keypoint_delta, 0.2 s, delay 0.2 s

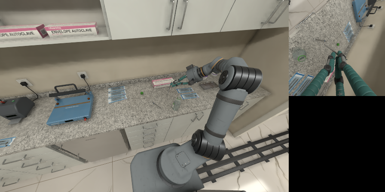R 221 475 584, -62 71 33, -78 -52 -34, 10. Camera 791, 0 72 69, 100 0 0

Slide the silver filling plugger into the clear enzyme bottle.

R578506486506493519513506513
